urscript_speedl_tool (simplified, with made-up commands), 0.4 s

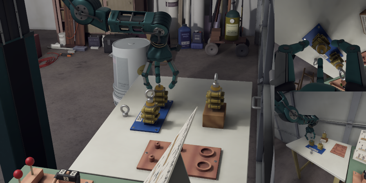R 53 551 1267, -1 100 -9, 8 -9 -99, 71, tips 0 -44 152, 38 22 153, -38 22 152. Base. Camera 647, -2 42 91, 100 5 0

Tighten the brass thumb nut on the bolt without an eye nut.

speedl(in_tool([-0.005, 0.013, 0.006, 0.17, 0.05, -0.15]), a=5)
rq_move(131)
set_thumb([0.000, 0.000, 0.000])
set_index([0.000, 0.000, 0.000])
set_middle([0.000, 0.000, 0.000])
set_base([0.000, 0.000, 0.000])
